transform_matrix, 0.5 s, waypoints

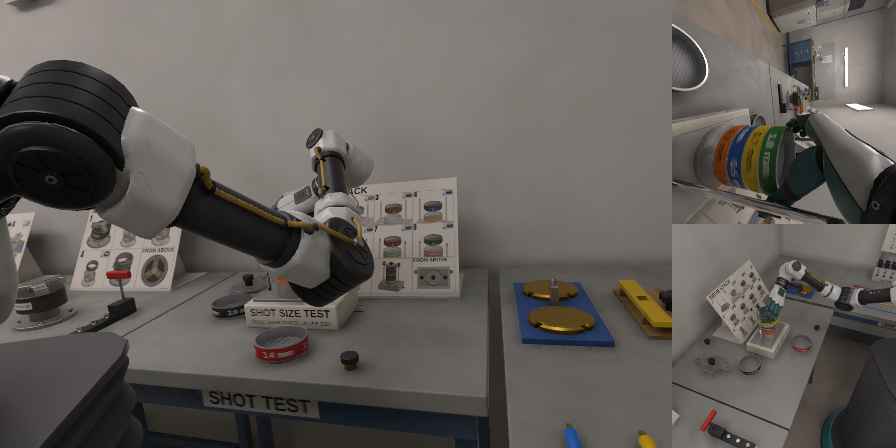R 587 -340 186, 63 15 -76, -13 99 8, 96, tips 15 -19 119, 22 112 121, 4 113 122, -13 112 118, -27 109 99. Base. Camera -370 -375 367, 98 -6 -17, -8 -99 -11
matrix: -0.761 -0.132 0.635 0.587 -0.046 0.988 0.150 -0.340 -0.647 0.085 -0.758 0.186; gripper: 0.096; thumb: 0.015 -0.019 0.119; index: 0.022 0.112 0.121; middle: 0.004 0.113 0.122; ring: -0.013 0.112 0.118; little: -0.027 0.109 0.099
base: 0.000 0.000 0.000

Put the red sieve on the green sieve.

matrix: -0.758 -0.129 0.639 0.572 -0.047 0.988 0.144 -0.334 -0.650 0.080 -0.756 0.206; thumb: 0.015 -0.019 0.120; index: 0.021 0.112 0.121; middle: 0.004 0.114 0.122; little: -0.028 0.111 0.098
